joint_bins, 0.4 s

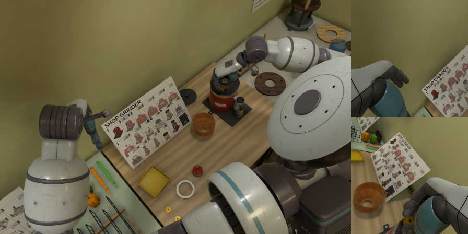R joints 85 56 -58 123 76 -66 5, 618 -126 238, 0 1 -100, 56 83 1, 14, tips 21 38 153, 34 71 154, 9 73 154. L joints 32 83 33 124 86 -95 30, 517 479 509, 0 0 -100, -100 0 0, 119, tips 21 14 152, 30 -130 154, 6 -130 154. Torso joints 449. Base. Camera -4 361 1208, 51 -18 -85, -45 -89 -9

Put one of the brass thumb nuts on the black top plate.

128 129 128 127 128 128 128 0 128 124 130 128 130 129 129 130 129 128 128 128 128 128 128 128 255 128 128 128 128 128 128 128 128 128 128 128 128 128
